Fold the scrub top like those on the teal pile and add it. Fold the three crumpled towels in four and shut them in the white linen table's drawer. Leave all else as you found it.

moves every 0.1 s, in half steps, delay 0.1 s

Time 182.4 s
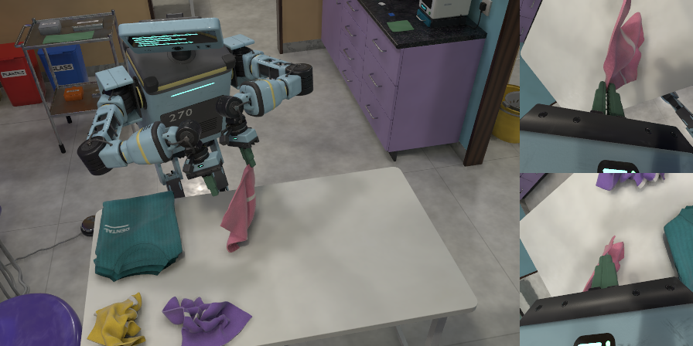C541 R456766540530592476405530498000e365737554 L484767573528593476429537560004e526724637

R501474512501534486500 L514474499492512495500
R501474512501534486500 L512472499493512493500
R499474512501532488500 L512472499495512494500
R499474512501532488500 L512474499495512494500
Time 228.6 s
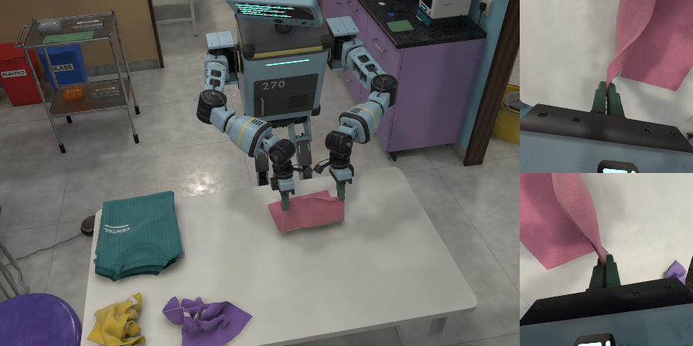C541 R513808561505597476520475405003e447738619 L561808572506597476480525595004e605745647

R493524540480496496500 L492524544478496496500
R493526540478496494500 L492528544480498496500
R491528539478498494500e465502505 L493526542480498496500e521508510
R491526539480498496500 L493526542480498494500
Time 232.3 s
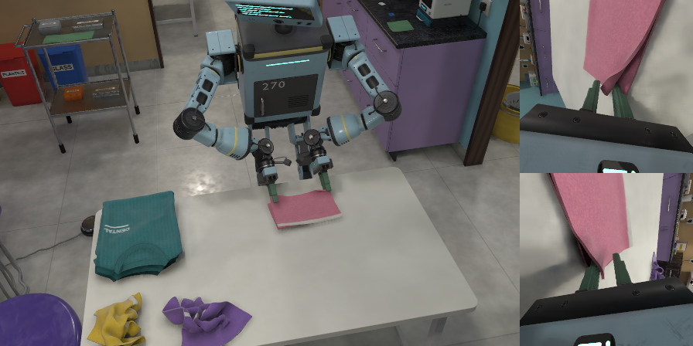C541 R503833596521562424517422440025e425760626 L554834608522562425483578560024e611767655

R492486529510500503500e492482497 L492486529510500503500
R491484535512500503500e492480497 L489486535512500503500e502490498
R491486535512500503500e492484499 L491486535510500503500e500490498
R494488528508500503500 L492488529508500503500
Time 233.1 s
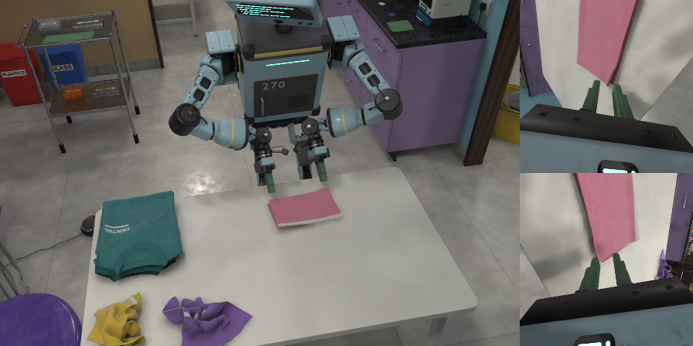C541 R500829606519571432520429432025e422755626 L551829619520571432481571568024e612765655

hold
L502498500500500502503
R506492500506504496500 L512490501502496504500
R512480501510510495504 L524478502503490508506
R518466501517518491500 L538462503507484515500
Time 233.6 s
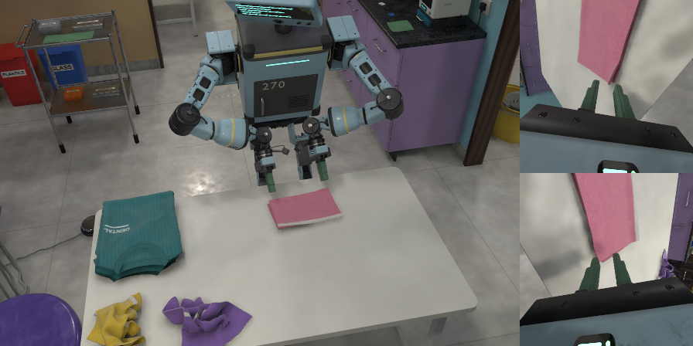C541 R501828606519573434517431429025e422755626 L553827619520572433478570568033e614765655

R524458504523522490500 L548452504508482521506
R526454502525522488500 L554448502508480521500
R526456502525522488504e515470489 L556448505510480521505e563460537
R526460502523524488500 L552450502510478521500e559460537
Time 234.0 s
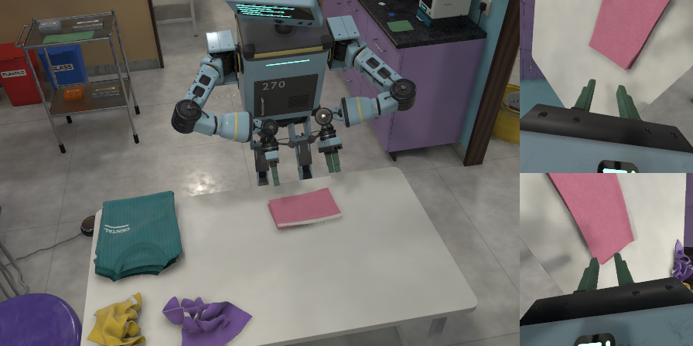C541 R505819607515581444501443418033e424751625 L563817620517578440459561568044e626759661

R530466500523526490500 L550456502509478519500e551466538
R536484497519528493500 L548468502509478515500
R541498493514532495500 L544476502509476515503
R543508493512532495500 L542482501509474513500
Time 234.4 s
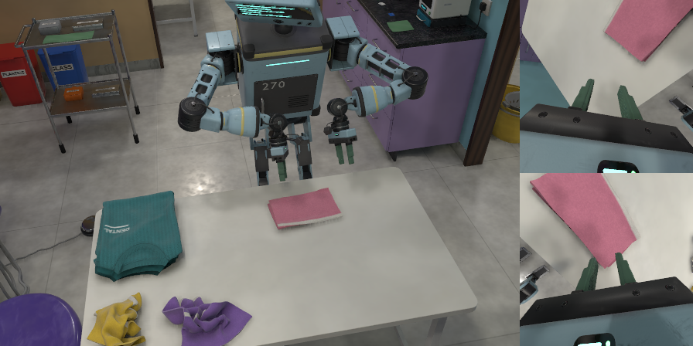C541 R512813607510588454481457412033e430747622 L573809621515584448441550563047e637752670

R543508489512532495504 L542482499509476513500
R543508489512534495500 L542482501509476513500
R543508491512534495500 L542482501509476513500
R545506494512532495500 L542480501509476511500
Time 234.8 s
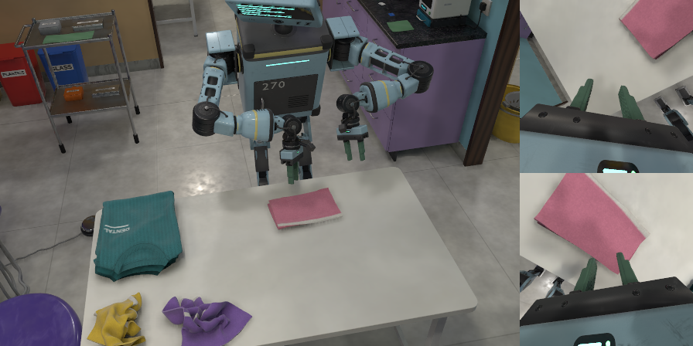C541 R522815605503592462457467416037e442751621 L582805622516589456425540553047e643749676

R545508494512532495500 L542482499509474511503
R543508493512532497500e556508501 L540482499507474513500
R545506492512532495503 L540482501507476513500
R545506492512532495500 L542482503509476513500
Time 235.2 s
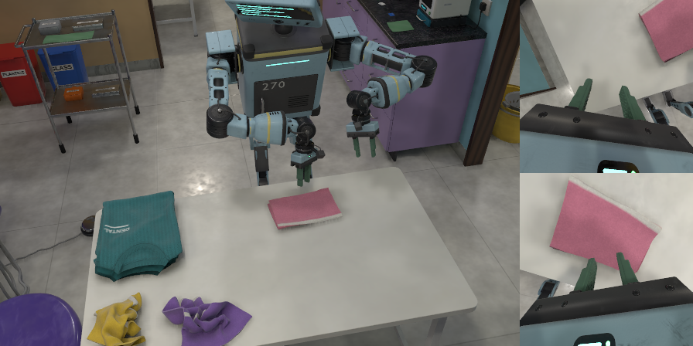C541 R531817604497596471437476426039e454754621 L591801622514592464413529540050e647747682

R543508493512534495495 L542482501509476513500
R545508494512534495500 L540480499509476513500e514482525
R547506492512532495500 L540480501509476513503
R547506492512532495500 L542480501509476513500
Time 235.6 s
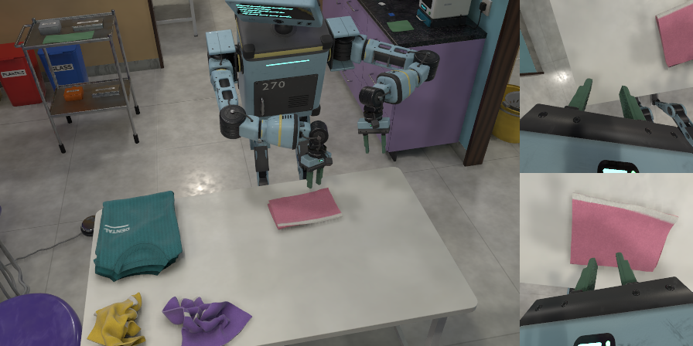C541 R540818603495598481422484440035e466757623 L599797623511595471406519527050e651744688

R545508494512532495500 L542484501509476511500
R545506494512532495500 L540480501509476511500
R543506493510532497505 L538480501509476513500
R537506493508526497500 L530484500505480510500
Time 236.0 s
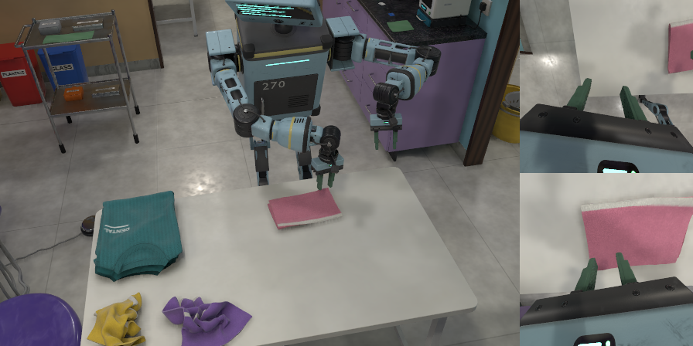C541 R551820601494600494408492462035e478759627 L608792623506598480401508509053e653742693

R526504496506518496500 L522490500504486506505
R514502497504510498497 L512494501502492502500
hold
L498500500500500500497
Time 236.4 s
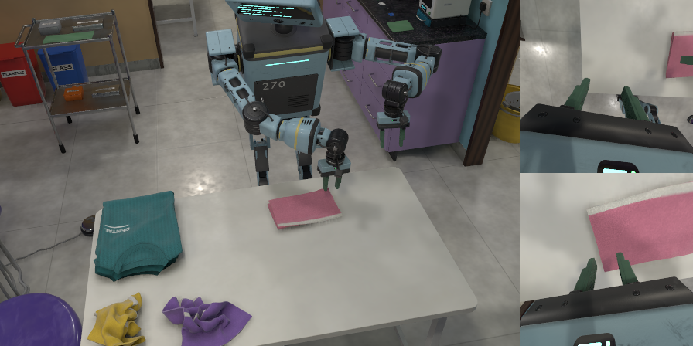C541 R556820601495600499404495473037e487759630 L613790623503598483400503500058e654741696

hold
hold
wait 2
R500510500
R500524500
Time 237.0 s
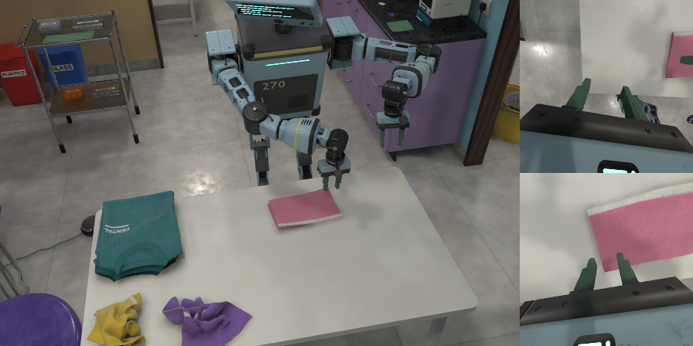C541 R556820600495600499404495473037e487759630 L612790623503598483400503500055e654741696

R502540500500502500500
R502550498
R502554500
R502554500
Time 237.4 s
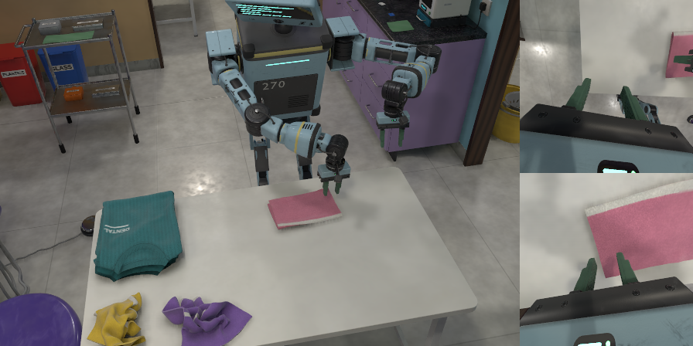C541 R556826600495600499404495473037e489763632 L612790623503598483400503500055e654741696

R502544498498502500500
R500532498
R500516500
hold
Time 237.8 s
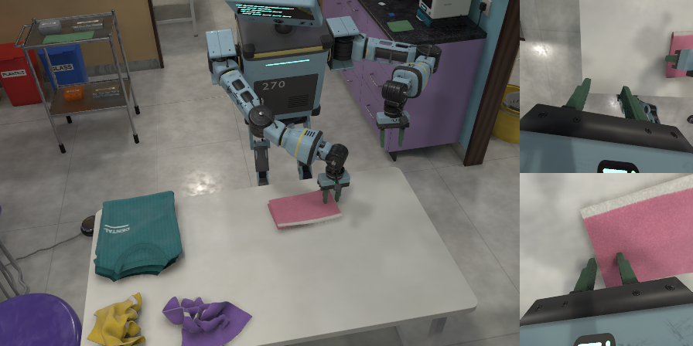C541 R556837600495600499403495474037e492767635 L612790623503598483400503500055e654741696

hold
hold
R500502500
R500504500
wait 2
R500506500
hold
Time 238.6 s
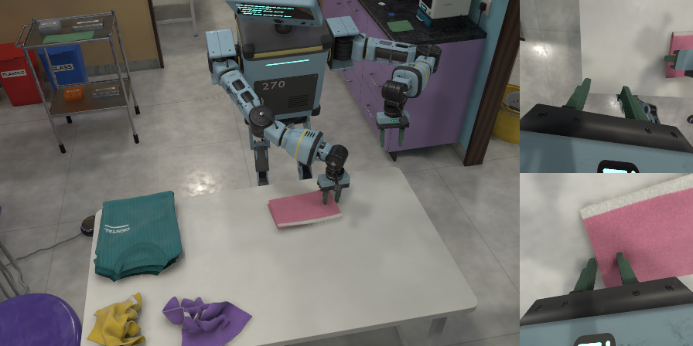C541 R556838600495600498403495474037e492767636 L612790623503598483400503500055e654741696

R500506500
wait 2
R498506500502500498494
R496506500502500498489
hold
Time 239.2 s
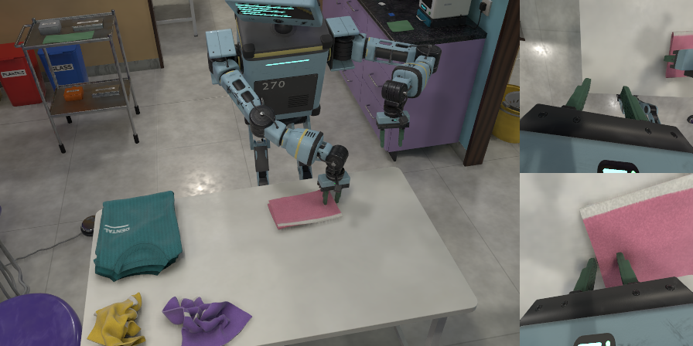C541 R556838600495600498403494474037e492767636 L612790624503598483400503500055e654741696

R496506500500500500492
hold
R496506500500500498495e493498493
R494506498e491498493
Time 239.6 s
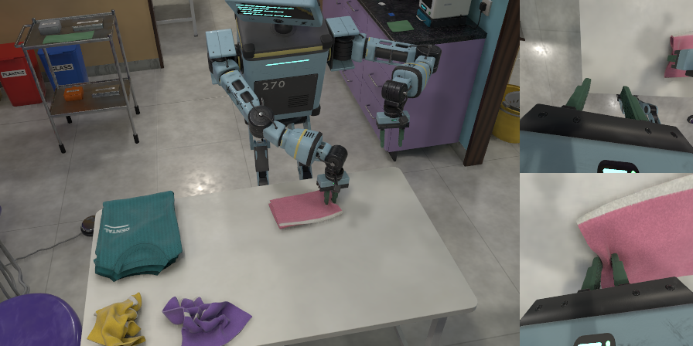C541 R555838600495600498404494474020e491767635 L612790624503598483400503500055e654741696

R492506497500500500493e492502495
Re492504495
R494506500500500500497
hold
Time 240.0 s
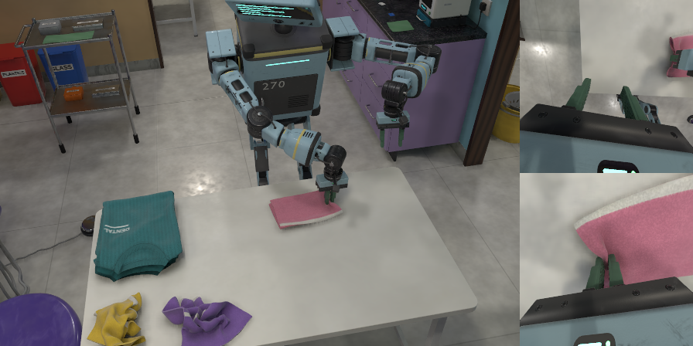C541 R555838600495600498404495474010e490767634 L612790624503598483400503500055e654741696

R494506498
R492506497
hold
hold
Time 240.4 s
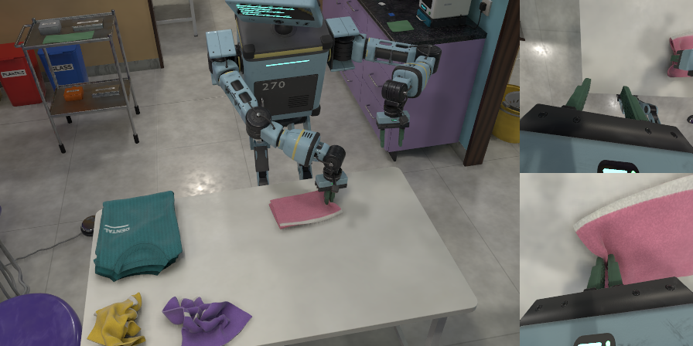C541 R554838600495600498404495474008e488767633 L612790624503598483400503500055e654742696

R494506498
hold
hold
R492496497502500498500
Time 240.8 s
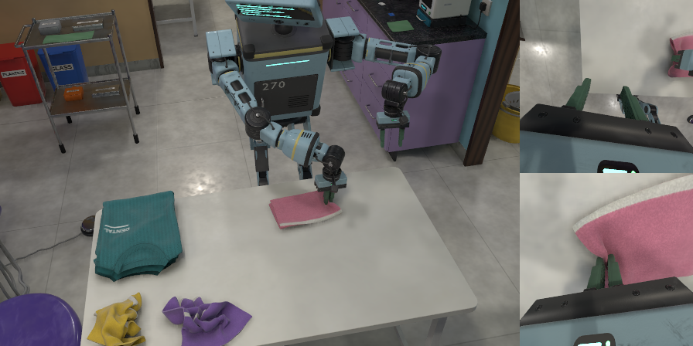C541 R554838600495600498404495474008e488767633 L612790624503598483400503500055e654742696

R488484497502500496500
R484468495503500492500
R480456496503500490500
R478450496503500488500
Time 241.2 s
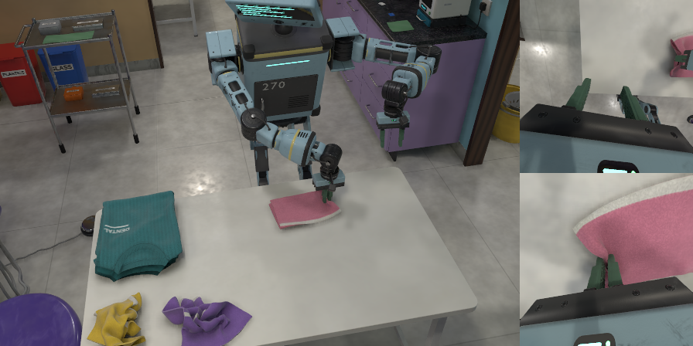C541 R551834599498600500403498474008e483766630 L612790623503598483400503500055e654742696

R478452496503500488500
R473460492503500486500
R463472491505500484500
R457476490506500480500e425498488
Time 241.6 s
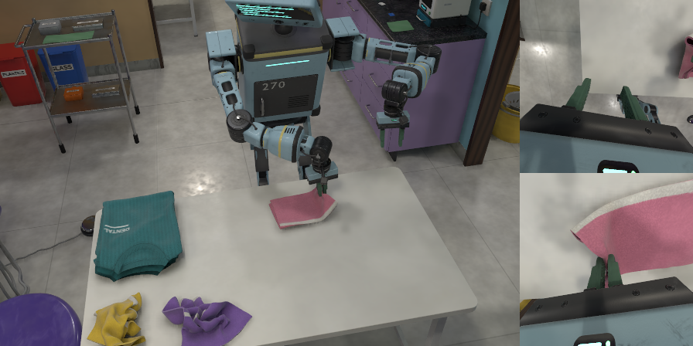C541 R546824598507600501404508474007e470764626 L612790623503598483400503500055e654742696

R457476490506500480500 L500500500
R457476488506500480500
R459480491506500480500
R457484490506500480500
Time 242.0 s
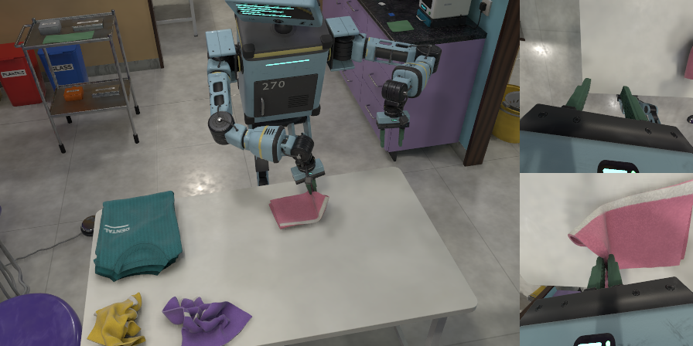C541 R537819595521598505406522475007e455765624 L612790623503598483400503500055e654741696

R457494490506500478500
R457508490506500478500
R457518490506500476500
R457522490506500474500
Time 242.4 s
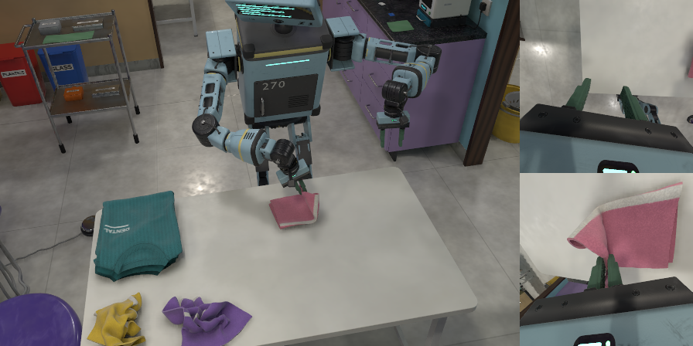C541 R528817593536593509410537476007e440768626 L612790623503598483400503500055e654741696

R457522490506500474500
R459520491506500476500
R459522491506500476500
R458526493506500476500
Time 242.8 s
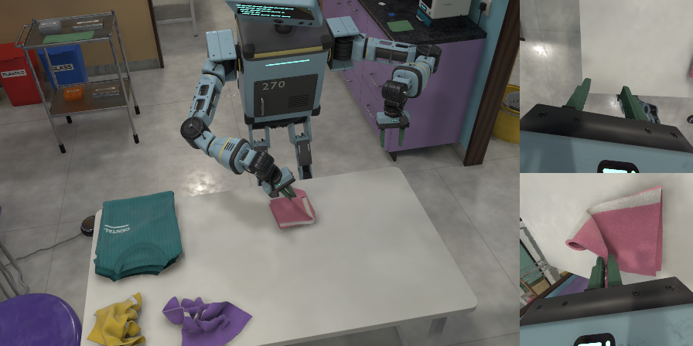C541 R519822591552584513419554478007e429774631 L612790623503598483400503500055e654741696

R458530493508500479500
R462530493506500478500
R467532491506500480500
R472528494503500484500
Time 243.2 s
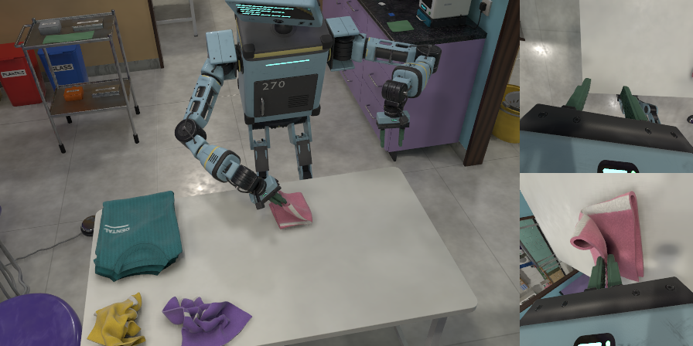C541 R510827589566573517429568481006e423780636 L612790623503598483400503500055e654741696

R480520496503500488500
R488510499
hold
hold
